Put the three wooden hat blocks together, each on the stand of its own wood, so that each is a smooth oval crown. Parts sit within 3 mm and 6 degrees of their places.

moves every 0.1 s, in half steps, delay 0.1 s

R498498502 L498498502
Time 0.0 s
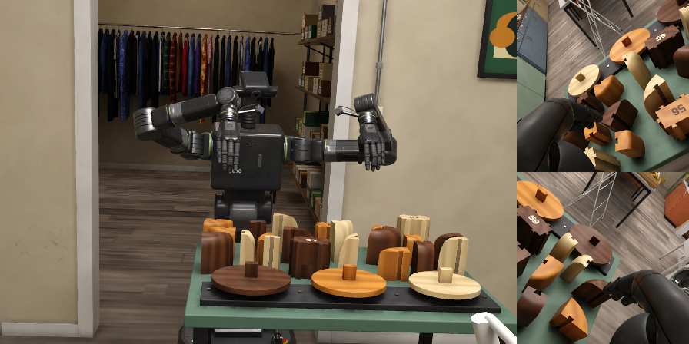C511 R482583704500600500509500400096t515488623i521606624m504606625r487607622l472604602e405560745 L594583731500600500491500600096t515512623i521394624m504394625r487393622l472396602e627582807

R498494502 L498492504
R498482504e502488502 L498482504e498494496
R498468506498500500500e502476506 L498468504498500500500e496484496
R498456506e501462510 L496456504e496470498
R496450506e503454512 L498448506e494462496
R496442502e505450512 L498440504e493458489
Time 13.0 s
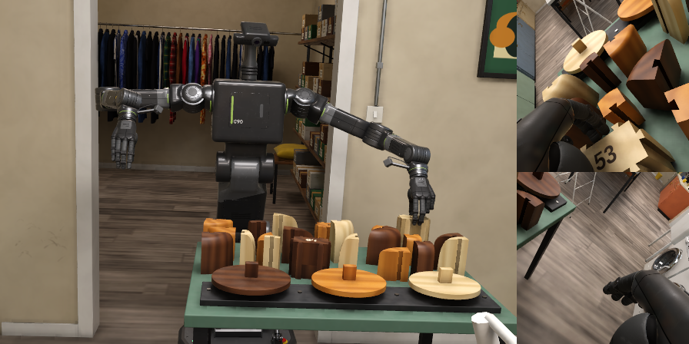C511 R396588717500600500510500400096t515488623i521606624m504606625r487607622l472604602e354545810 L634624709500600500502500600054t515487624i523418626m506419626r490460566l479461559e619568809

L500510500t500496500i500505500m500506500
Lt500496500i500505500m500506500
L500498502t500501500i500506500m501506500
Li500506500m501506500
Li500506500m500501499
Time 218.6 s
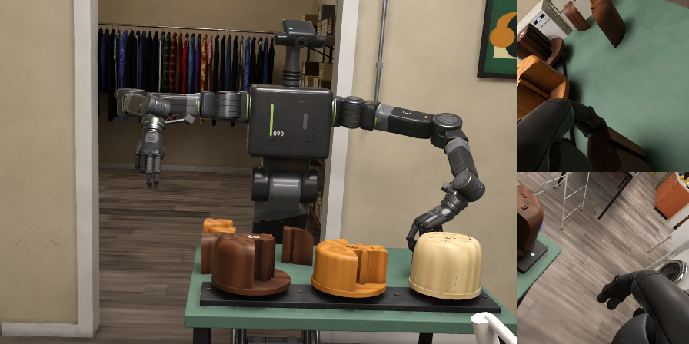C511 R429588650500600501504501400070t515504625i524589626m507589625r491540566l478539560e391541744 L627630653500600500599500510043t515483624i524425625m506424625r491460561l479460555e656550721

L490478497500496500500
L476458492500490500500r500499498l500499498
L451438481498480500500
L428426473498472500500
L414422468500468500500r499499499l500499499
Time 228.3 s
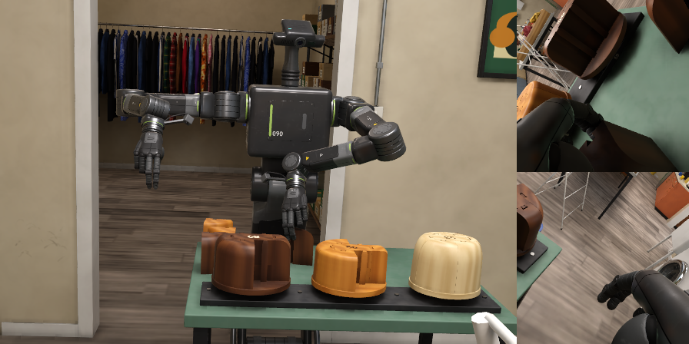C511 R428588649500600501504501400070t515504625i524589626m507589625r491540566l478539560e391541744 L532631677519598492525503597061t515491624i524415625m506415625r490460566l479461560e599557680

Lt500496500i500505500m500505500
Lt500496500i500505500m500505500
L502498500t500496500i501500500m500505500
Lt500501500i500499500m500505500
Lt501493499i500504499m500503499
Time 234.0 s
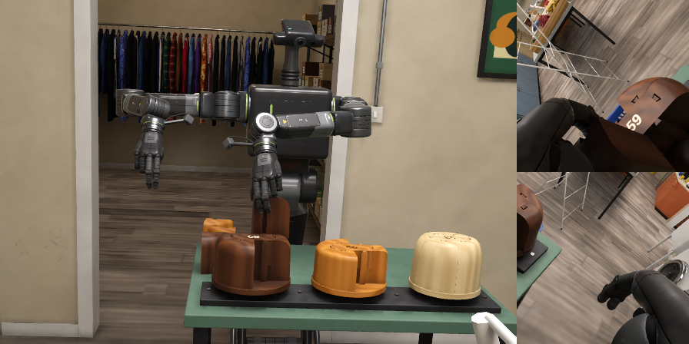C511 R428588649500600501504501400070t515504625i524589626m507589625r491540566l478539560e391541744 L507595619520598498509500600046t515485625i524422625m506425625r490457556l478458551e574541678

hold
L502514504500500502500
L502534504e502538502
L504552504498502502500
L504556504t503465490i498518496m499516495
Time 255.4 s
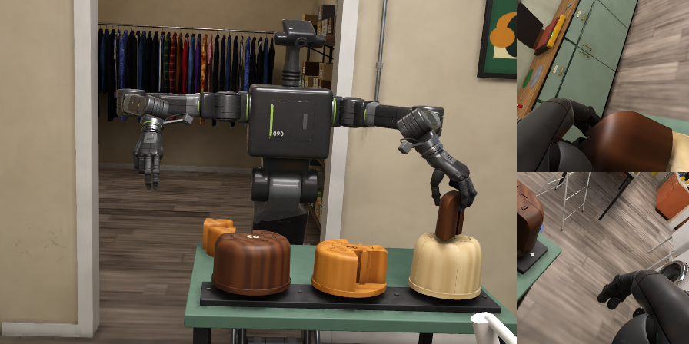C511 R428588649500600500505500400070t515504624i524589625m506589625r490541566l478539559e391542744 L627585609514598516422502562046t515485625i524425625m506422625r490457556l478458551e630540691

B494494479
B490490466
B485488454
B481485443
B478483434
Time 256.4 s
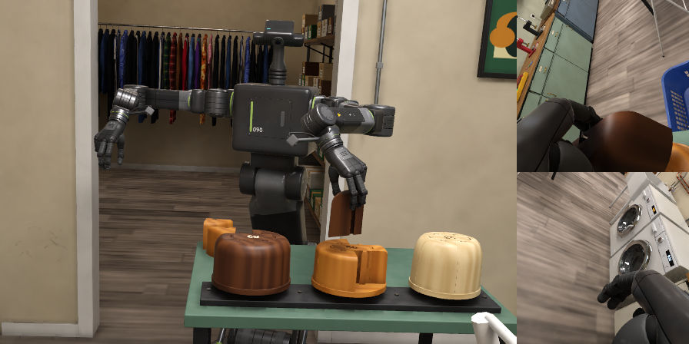C511 R385588706500600500471500404070t515504624i524589625m506589625r490541566l478539559e382542808 L558585601519598510447502585046t515485625i524425625m506422625r490457556l478458551e590540678

B475481423
B476482429
B480484436
B482486445
B486488456
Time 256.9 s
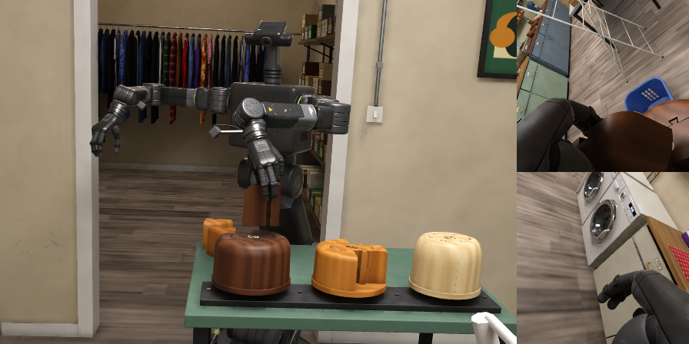C511 R366588763501600500445500416070t515504624i524589625m506589625r490541566l478539559e391542857 L503584613521598504473502596046t515485625i524425625m506422625r490457556l478458551e557540677

B490491469
B495495481
hold
hold
hold
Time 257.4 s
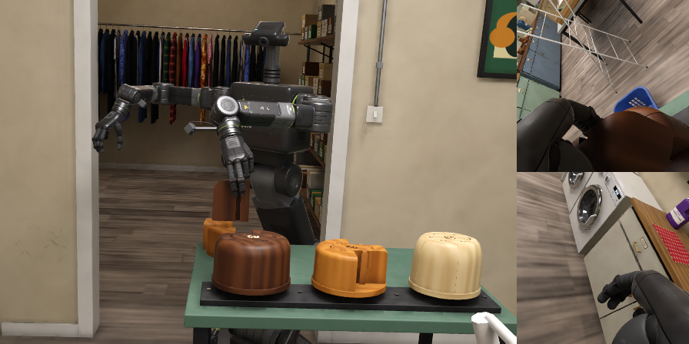C511 R363588779501600500438500421070t515504624i524589625m506589625r490541566l478539559e398542875 L488584619521598502481502598046t515485625i524425625m506422625r490457556l478458551e544540679

Lt502456485m500523492
hold
hold
hold
hold
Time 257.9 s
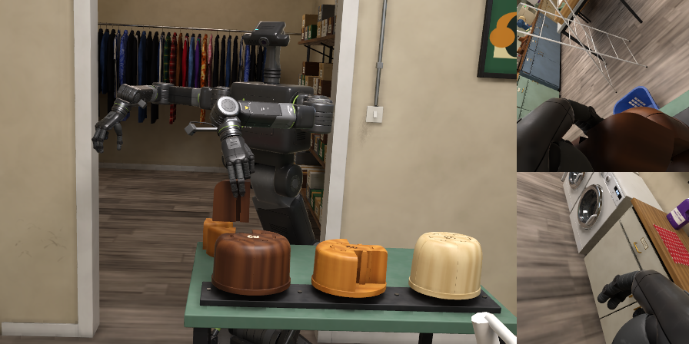C511 R363588779500600500439500421070t515504624i524589625m506589625r490541566l478539559e398542875 L488584619521598502481502598046t514485624i525426625m508422625r490457556l478458551e545540678

hold
L504498500
L506502500
L508506501500498500500t505456485
L508508501500496502500
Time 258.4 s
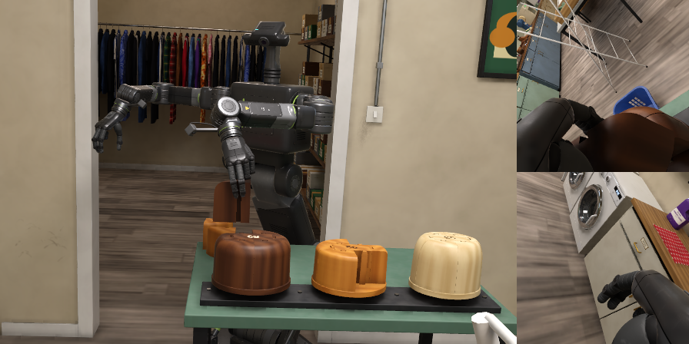C511 R363588779500600500439500421070t515504624i524589625m506589625r490541566l478539559e398542875 L488585619521598502481502598046t514485624i525426625m508422625r490457556l478458551e545540678

L508508499
L508508499500498502500
L508508499500498500500
L508508501500496500500
L508508501t506456485
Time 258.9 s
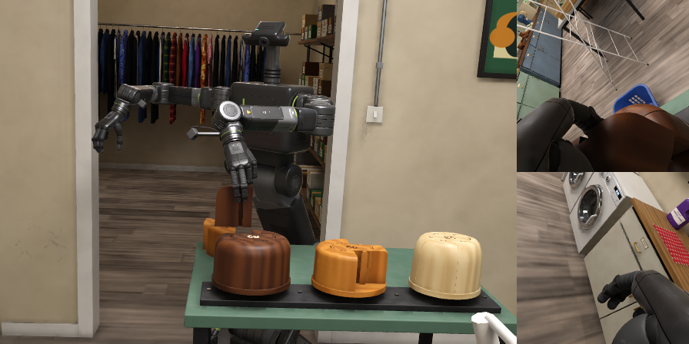C511 R364588779500600500439500421070t515504624i524589625m506589625r490541566l478539559e398542875 L490588618520598503479501598046t514485624i525426625m508422625r490457556l478458551e546541678

L508508501
L506506498500498502500
L504508500
L504508500
L504506502
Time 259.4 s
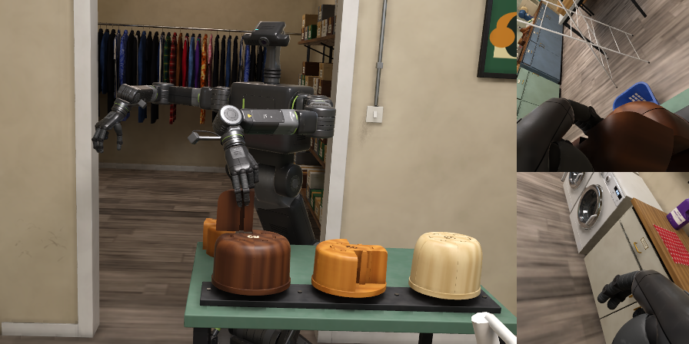C511 R364588779500600500439500421070t515504624i524589625m506589625r490541566l478539559e398542875 L491591618520598503477501597046t516485625i525425625m508423625r490457556l478458551e546543678

L504504500
L502504500
L502504500
L502510502
L502514500
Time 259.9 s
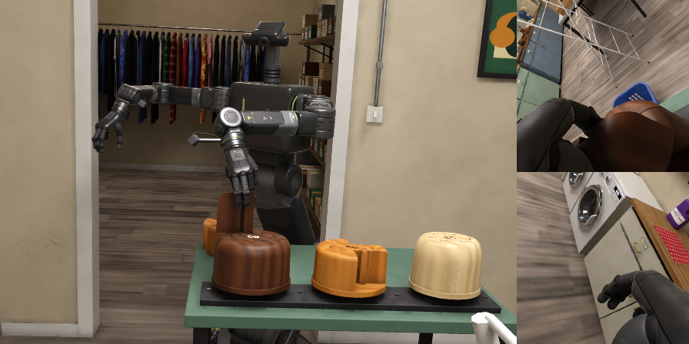C511 R364588779500600500439500421070t515504624i524589625m506589625r490541566l478539559e398542875 L491592618520598503477502597046t515485625i525426625m507423625r490457556l478458551e546544678

L502498498
L504496498
hold
L502498500
hold
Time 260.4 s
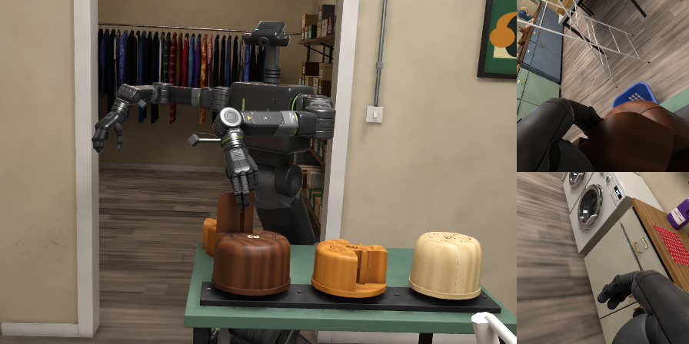C511 R363588779500600500439500421070t515504624i524589625m506589625r490541566l478539559e398542875 L491592618520598503477501597046t516486625i525426625m507423624r490457556l478458551e546544678

hold
L502496502
L504492502502504500500
L504490500504506500500
L504492500
hold
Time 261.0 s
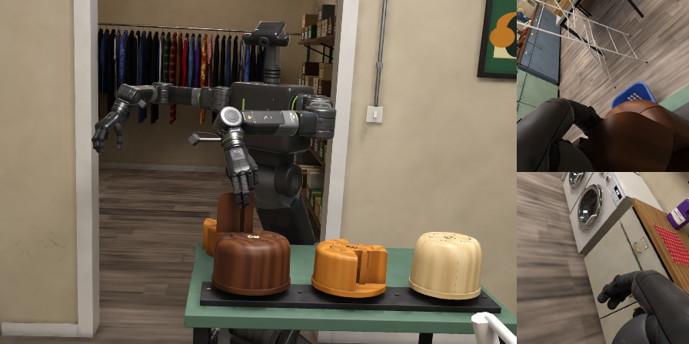C511 R363588779500600500439500421070t515504624i524589625m506589625r490541566l478539559e398542875 L491592618520598504478500598046t516486625i525426625m507423624r490457556l478458551e547543678

L502500502
L502504500
L502506500
L502504500
L502504502
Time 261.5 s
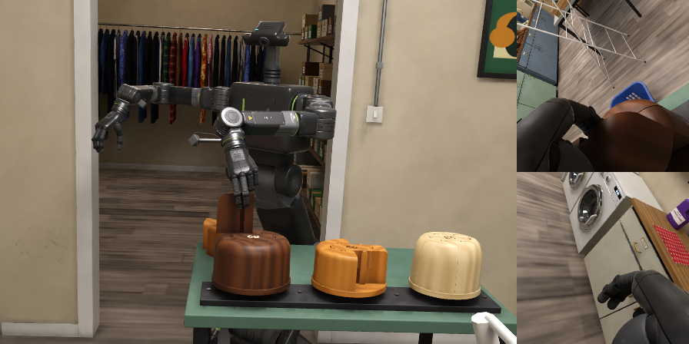C511 R363588779500600500439500421070t515504624i524589625m506589625r490541566l478539559e398542875 L491592618520598505479499598046t516486625i525426625m507423624r490457556l478458551e547544678

L502508502
L504508502
L504504500
hold
Lt505455484i497521495
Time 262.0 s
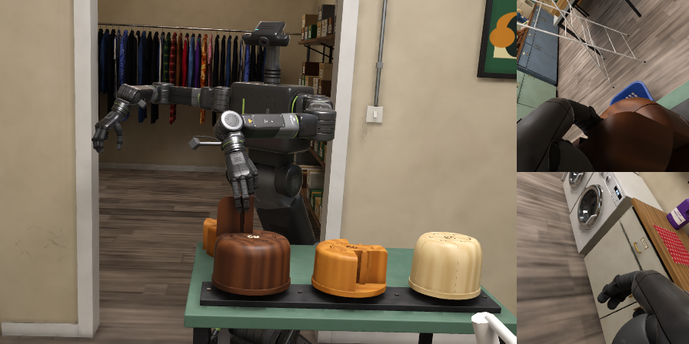C511 R364588779500600500439500421070t515504624i524589625m506589625r490541566l478539559e398542875 L491594618520598504479500598046t516486625i525426625m507423624r490457556l478458551e547545678

hold
hold
hold
hold
L506494502
hold
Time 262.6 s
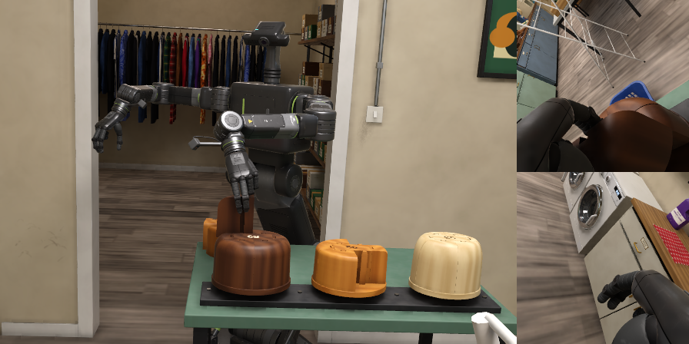C511 R364588779500600500439500421070t515504624i524589625m506589625r490541566l478539559e398542875 L491595618520598505479500598046t517485625i524425625m507423625r490457556l478458551e547545678

hold
hold
L504514502498502500500
L504534504496504498500
L504554504496504498500
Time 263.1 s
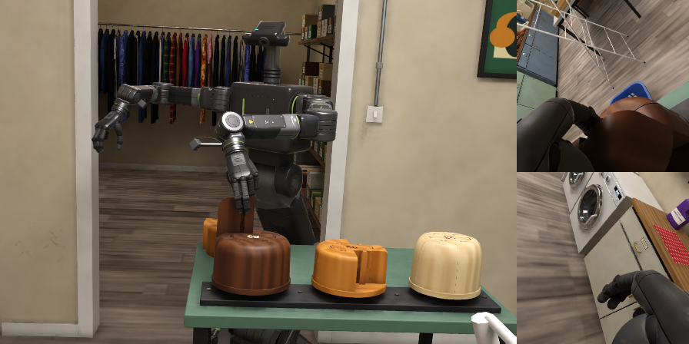C511 R363588779500600500439500421070t515504624i524589625m506589625r490541566l478539559e398542875 L491596618520598504480500598046t517485624i524425625m507423625r490457556l478458551e548545678

L504558502498504500500t501466491i498517497m498517495
L504548502t500488499i499506500m499506499
L504530502t500501500i500499500m501500500
L504514502t500501500m501499500
Lt500501500i500498500m501498500
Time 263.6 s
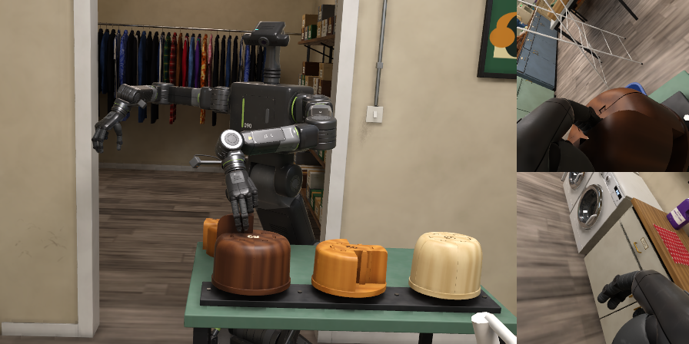C511 R363588779501600500439500421070t515504624i524589625m506589625r490541566l478539559e398542875 L491607619520598502482502598049t518487625i524424626m507422625r490457556l478458551e548551679

Lt500501500i500498500m500498500
Lt499506500i500495500m500495500r500501501l500501501
L502498500t498509499i500490499m499489500r500501502l500500503
Lt498507499m499491500r500502506l500501503
Lt498503500i500494500m499495500r500501504l501502506
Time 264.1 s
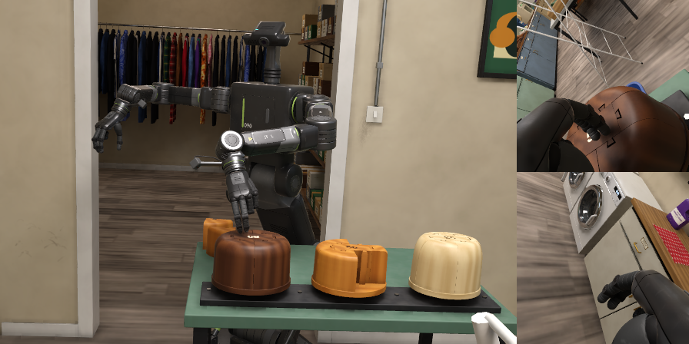C511 R363588779500600500439500421070t515504624i524589625m506589625r490541566l478539559e398542875 L492608619521598502482502598064t516494624i524416625m507414625r490458557l478458553e548552679

Lt499500500m499501500r500502504
L504490504500504500500t499499500r500502503l500500503
L503476510500514500500t500499500m500501500r500501503l500500502e522482498
L501470516500524502500
L498476522500534502500r500500502l501501502
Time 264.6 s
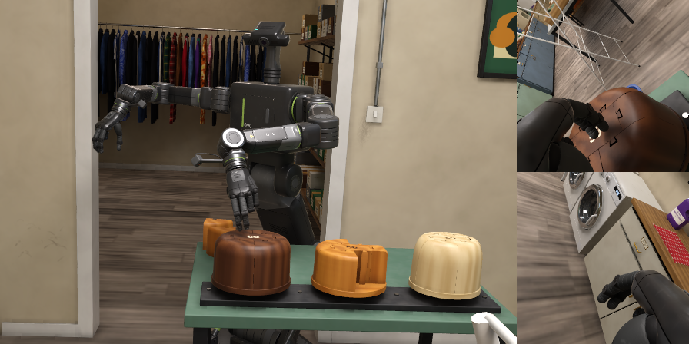C511 R363588779500600500439500421070t515504624i524589625m506589625r490541566l478539559e398542875 L492605620521598501488502599067t515495624i524412626m506412625r490461564l478460558e550550678

L498488528500542502500t500501500i499499500m500499500r500500502
L498492530500546504500
L498496528502544504500r500499501
L498498528502544504500
L498498528502544502500
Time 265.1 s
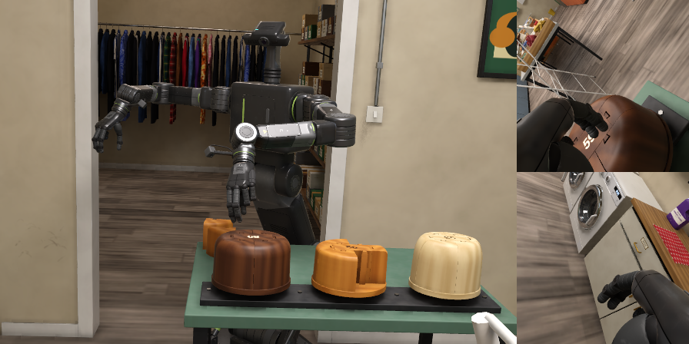C511 R364588779500600500439500421070t515504624i524589625m506589625r490541566l478539559e398541875 L490603626517598494524502597069t515495624i523412626m506412625r490460566l479461560e562549679

L498498530502544502500
L498498528502544502500e540492507
L498498528502544504500
L498498528502544504500
L498498528502544502500
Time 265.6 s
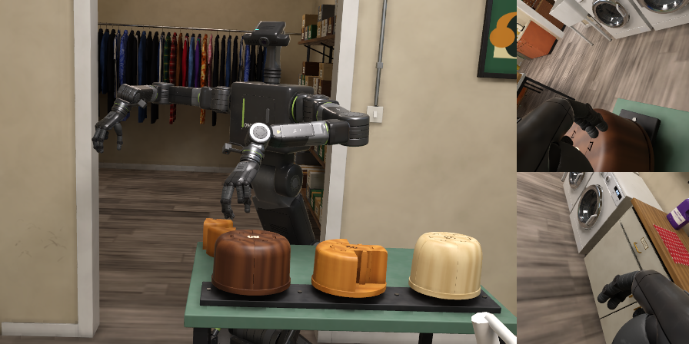C511 R364588779500600500439500421070t515504624i524589625m506589625r490541566l478539559e398541875 L489603633512599489559502581069t515495624i523412626m506412625r490460566l479461560e572548680

L498498526502544502500
L498498528504544502500
L498500528504544502500
L498498528502544502500
L496498526502544502500
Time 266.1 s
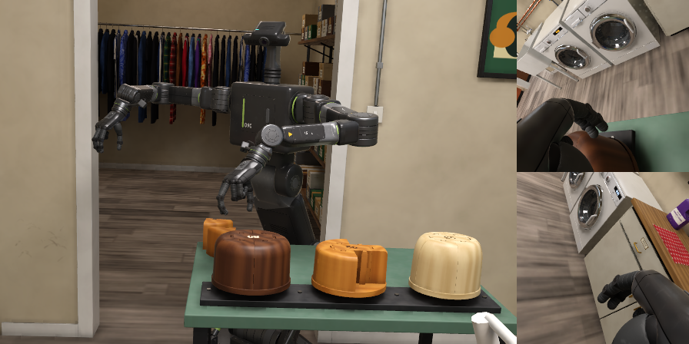C511 R364588779500600500439500421070t515504624i524589625m506589625r490541566l478539559e398541875 L488603640506599487585502553069t515495624i523412626m506412625r490460566l479461560e580548682

L496498526504544502500
L496500526504544500500
L498500528504544500500
L498498528502544500500e500500500
L498498528502546500500e494500498
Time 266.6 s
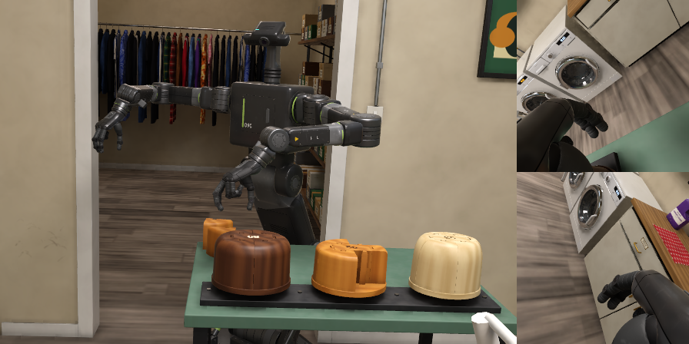C511 R364588779500600500439500421070t515504624i524589625m506589625r490541566l478539559e398541875 L486603647501599488598501518069t515495624i523412626m506412625r490460566l479461560e582548683

L496498526502546500500e492502497
L496502526504546500500
L496504526504544500500
L496504526502544500500
L496506526502544498500
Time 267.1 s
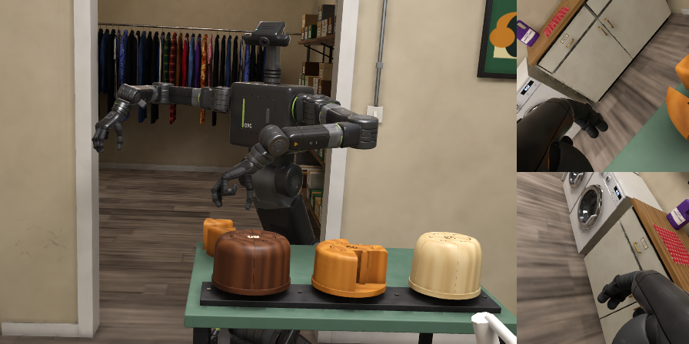C511 R364588779500600500439500421070t515504624i524589625m506589625r490541566l478539559e398542875 L485603653496600491598502479069t515495624i523412626m506412625r490460566l479461560e579550683

L496508526502544498500
L496510526502544498500
L496512528502544498500
L496512526502544498500
L496514526502544498500e464506493
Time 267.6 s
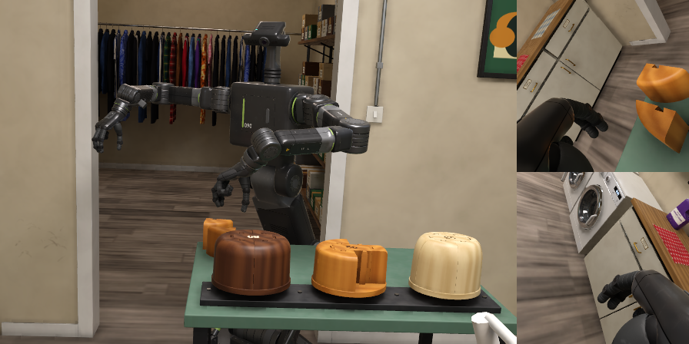C511 R364588779500600500439500421070t515504624i524589625m506589625r490541566l478539559e398542875 L483606660495600495582501443069t515495624i523412626m506412625r490460566l479461560e573553681

L496514526502544498500e460504493
L496516528502544496500e460506495
L496516526502544496500e454508495
L496518528502544496500
L496516528502544498500
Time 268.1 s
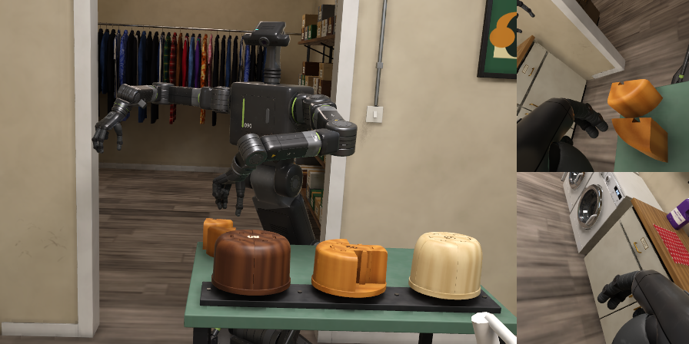C511 R364588779500600500439500421070t515504624i524589625m506589625r490541566l478539559e398542875 L482610666496600498558501419069t515495624i523412626m506412625r490460566l479461560e563555680

L496518528502544498500
L496518526500544498500
L496520526500544496500
L496520528500544496500
L496520526500544496500
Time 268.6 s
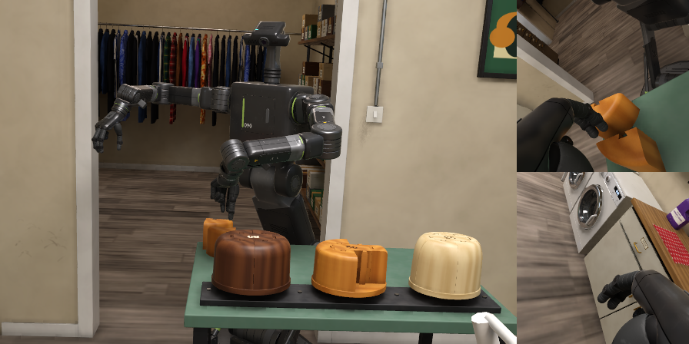C511 R364588779500600500439500421070t515504624i524589625m506589625r490541566l478539559e398542875 L481615673498600501520501402069t515495624i523412626m506412625r490460566l479461560e552558680

L496520526500544498500e460502505
L498520524500540498500e460500503
L498520522500532498500
L501526514500520498500
L502522506
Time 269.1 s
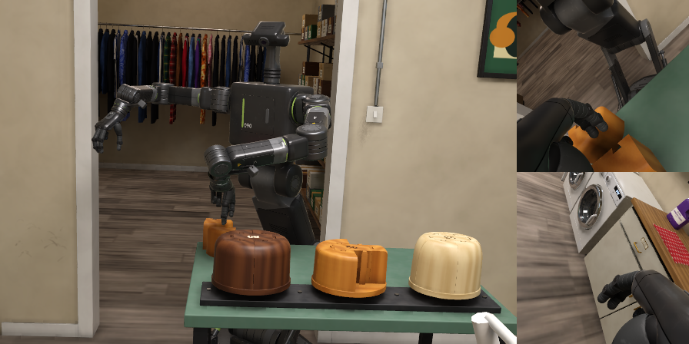C511 R363588779501600500439500421070t515504624i524589625m506589625r490541566l478539559e398542875 L479621679500600501486501401069t515495624i523412626m506412625r490460566l479461560e542559681

hold
hold
hold
L502514500
L504530500t500496500i500502500m500503500
L504544500t500494500i500504500m500505500
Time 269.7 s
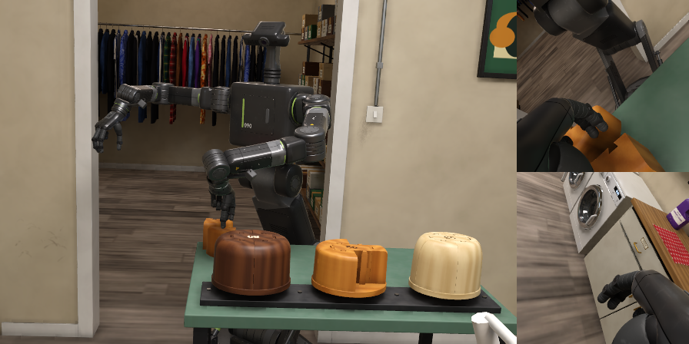C511 R363588779500600500439500421070t515504624i524589625m506589625r490541566l478539559e398542875 L479624679500600501485501401069t515495624i523412626m506412625r490460566l479461560e541561681

L504542500498502502500m500505500
L504534500t500495500i500504500m500505500
L504522500t500495500i500505500m500505500
L502510500m500505500
Lt500496500i500505500m500505500
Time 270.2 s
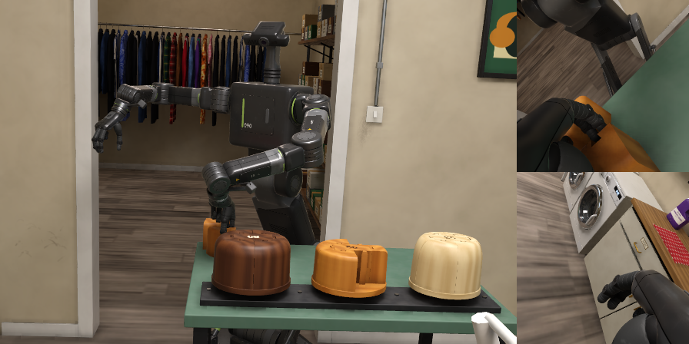C511 R363588779501600500439500421070t515504624i524589625m506589625r490541566l478539559e398542875 L479634679500600501484501401055t515488624i523417626m506418625r490460566l479461560e539565683

Lt500496500i500505500m500505500
Lt500496500i501500500m500505500
Lt499500500i500501500m500501500
Lt501484498i500508499m500507498r500500499l500500499
Lt503468492i498517497m499515495r500500497l500500497
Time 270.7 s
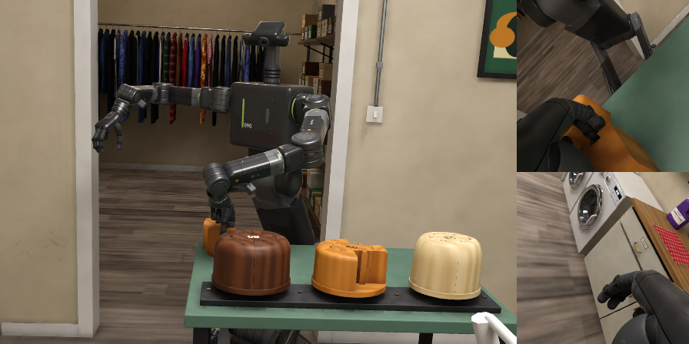C511 R363588779501600500439500421070t515504624i524589625m506589625r490541566l478539559e398542875 L479634679500600500484500401049t515485624i524420626m506423626r490460566l479461560e539566683

Lt504457485i498523495m499521492l501500497
Lr500500497
Lt505458484i498524494m500522492r500500497l501499497
hold
L506490498500496500500r500500497
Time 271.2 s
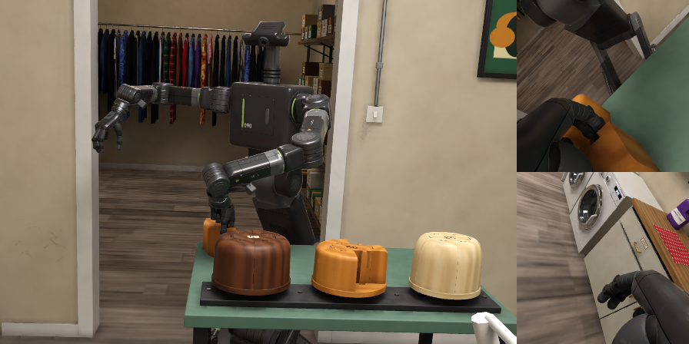C511 R363588779500600500439500421070t515504624i524589625m506589625r490541566l478539559e398542875 L479634679500600500484500401044t515482624i523422625m506424625r490460562l479461556e539566683

L512476495500492500500r500500497l500500498
L521462487500482500500
L531458482500472500500
L542460475500462500500r500499498l500499498e567476489
L544462475500460502500e573476491
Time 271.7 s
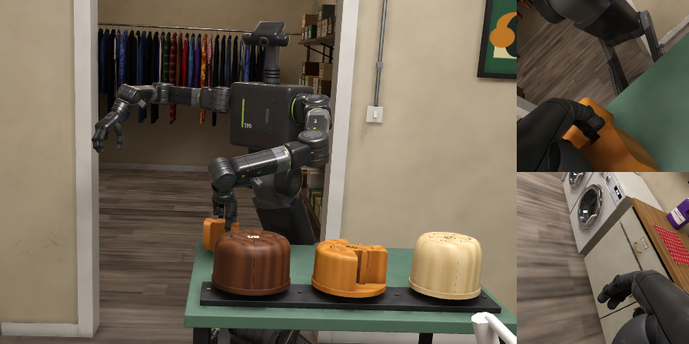C511 R363588779501600500439500421070t515504624i524589625m506589625r490541566l478539559e398542875 L483629677500600500495500400044t515482624i523422625m507424625r491460559l479460553e546563681

L544462475500458502500e575480495
L544464477500460500500r499499499l500499499e568484499
L544464475500460500500e570482503
L542466475500460500500e566480505
L544466475500460500500r500498499
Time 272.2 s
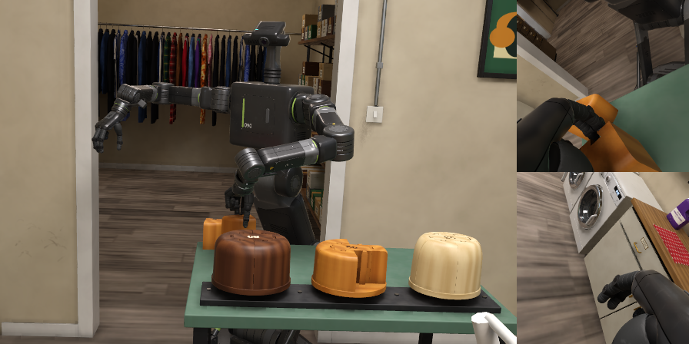C511 R364588779500600500439500421070t515504624i524589625m506589625r490541566l478539559e398541875 L492621671500600500527500404044t516482624i523422625m507424625r490459557l478459551e564558680

L544466475500460500500
L544466475500460500500
L542468475500460500500
L542468475500460500500
L542468475500460500500
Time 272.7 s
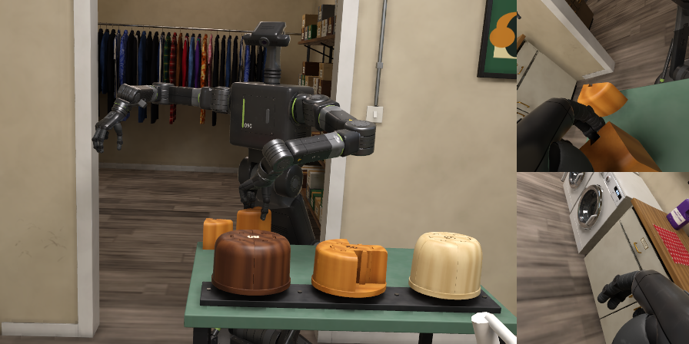C511 R364588779500600500439500421070t515504624i524589625m506589625r490541566l478539559e398542875 L504612664500600500561499421044t516482624i523422625m507424625r490457556l478458551e579554683

L544468475500460500500
L544468475500460500500
L544470475500460500500
L542472477500460500500
L540472477498460500500
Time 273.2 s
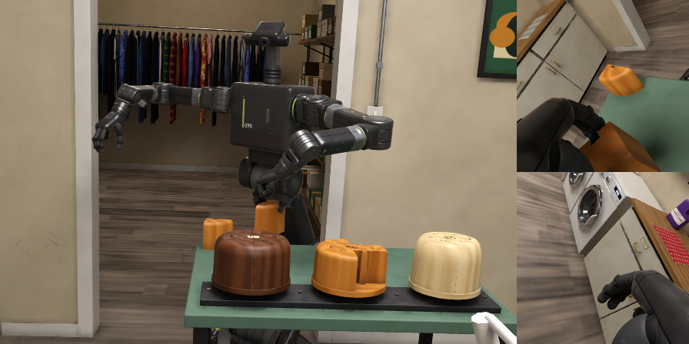C511 R364588779500600500439500421070t515504624i524589625m506589625r490541566l478539559e398542875 L514605658501600500585499447044t516482624i523422625m507424625r490457556l478458551e593550689

L540472475498460500500
L542472475500460500500
L542472475500460500500
L542474475500460500500
L542476475500458500500
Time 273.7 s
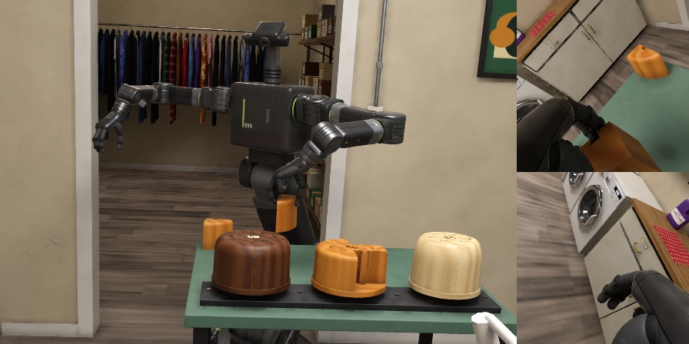C511 R364588779500600500439500421070t515504624i524589625m506589625r490541566l478539559e398542875 L525599652501600500598499480044t516482624i523422625m507424625r490457556l478458551e604546695

L542476475500458500500
L540476475500460500500
L540478475500462500500
L540480475500460498500
L542480475498460498500
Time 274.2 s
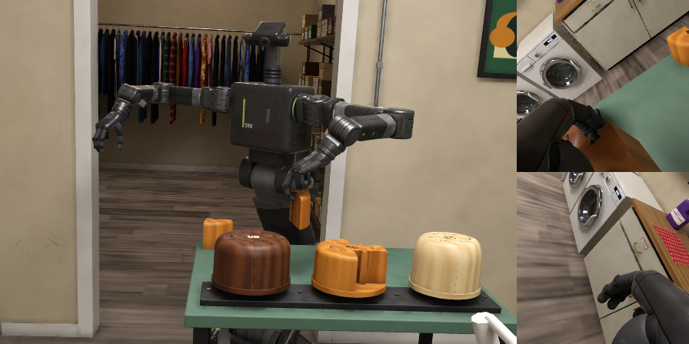C511 R364588779500600500439500421070t515504624i524589625m506589625r490541566l478539559e398542875 L535593645501600501599499515044t516482624i523422625m507424625r490457556l478458551e611543702

L540480477498460500500
L540482475500460500500
L542484475500460500500
L540486475500460500500
L542488475500460498500
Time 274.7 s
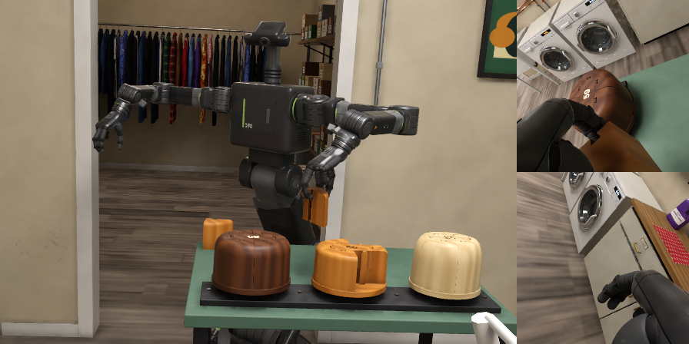C511 R364588779500600500439500421070t515504624i524589625m506589625r490541566l478539559e398542875 L545589639501600501588499548044t516482624i523422625m507424625r490457556l478458551e616541707

L540490475500460498500
L542490475500458500500
L540492475500458500500
L540494475500460500500
L540496475500460498500
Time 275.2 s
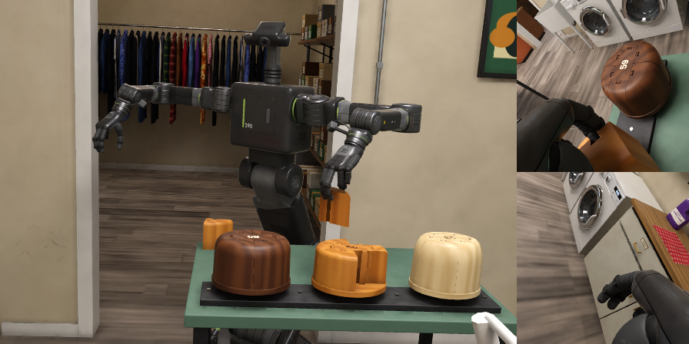C511 R364588779500600500439500421070t515504624i524589625m506589625r490541566l478539559e398542875 L555587633501600502568498573044t516482624i523422625m507424625r490457556l478458551e619540711

L540498475500460498500
L540500475500460498500
L540504475500460500500
L540508475498460500500
L538514477500462500500
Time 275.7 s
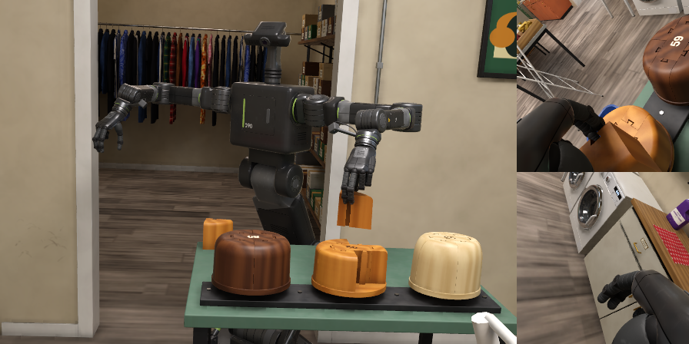C511 R364588779500600500439500421070t515504624i524589625m506589625r490541566l478539559e398542875 L566588626500600502535498594044t516482624i523422625m507424625r490457556l478458551e620539712

L531520480500468498500
L519528487500478498500
L509524493500488500500
L502512498500496500500
hold
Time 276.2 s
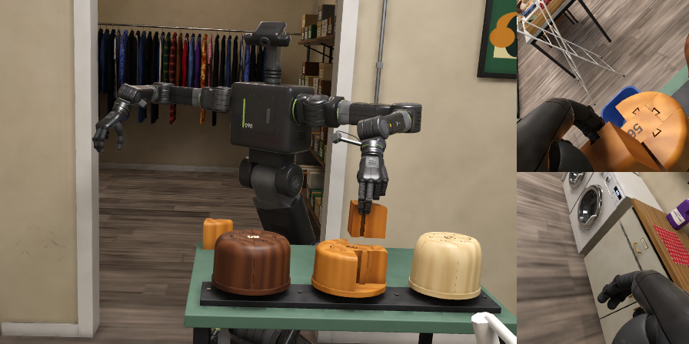C511 R364588779500600500439500421070t515504624i524589625m506589625r490541566l478539559e398542875 L573594622500600503512497599044t516482624i523422625m507424625r490457556l478458551e619540711

hold
hold
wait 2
L496498500
hold
hold
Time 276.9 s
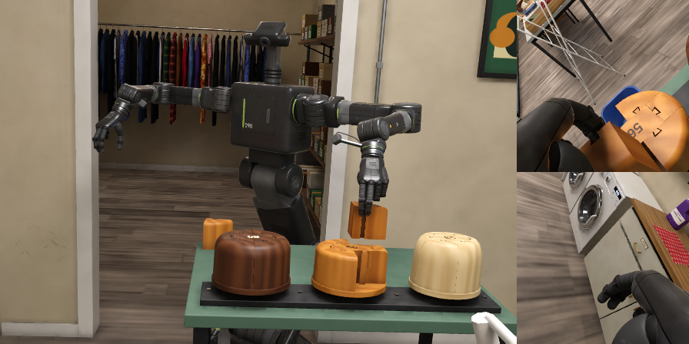C511 R364588779500600500439500421070t515504624i524589625m506589625r490541566l478539559e398542875 L573594622500600502512498599044t516482624i523422625m507424625r490457556l478458551e619540711

L498496500
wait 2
L498500500
L498504500
L496508502
L496510502502498498500
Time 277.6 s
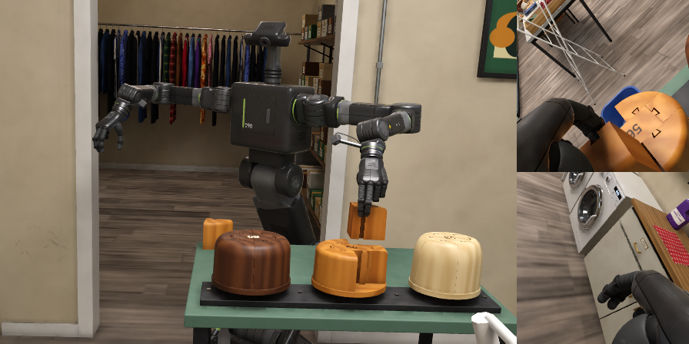C511 R364588779500600500439500421070t515504624i524589625m506589625r490541566l478539559e398542875 L573594622500600502512498599044t516482624i523422625m507424625r490457556l478458551e619540711

L496510502
L498508500
L500504500
L500504500
L500504500
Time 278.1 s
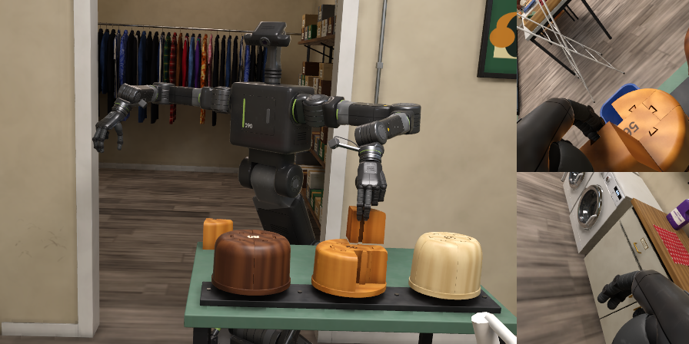C511 R364588779500600500439500421070t515504624i524589625m506589625r490541566l478539559e398542875 L572597622501600503511497599044t516482624i523422625m507424625r490457556l478458551e618540710

L498504500
L498504500
L498506500
L500508502
L498508502
